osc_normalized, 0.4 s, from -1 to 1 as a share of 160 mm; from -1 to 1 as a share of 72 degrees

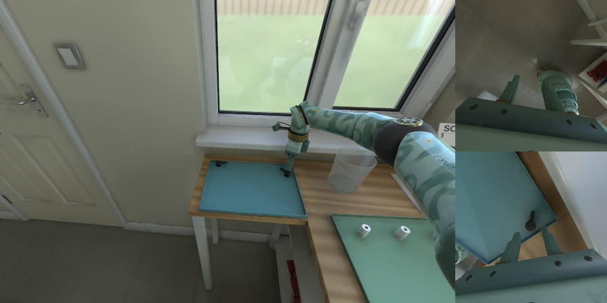R 579 -489 69, 0 0 -100, 61 -79 0, 42. L 401 403 227, 0 1 -100, -1 -100 -1, 46. Base. Head -24 37. Camera 167 -35 553, 73 -33 -60, -41 -91 0

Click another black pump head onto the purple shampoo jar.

[0.002, 0.007, -0.163, 0.000, 0.001, -0.012, 0.23, 0.000, 0.000, 0.000, 0.000, 0.000, 0.000, 0.17, 0.000, 0.000, 0.000, 0.000, 0.000]
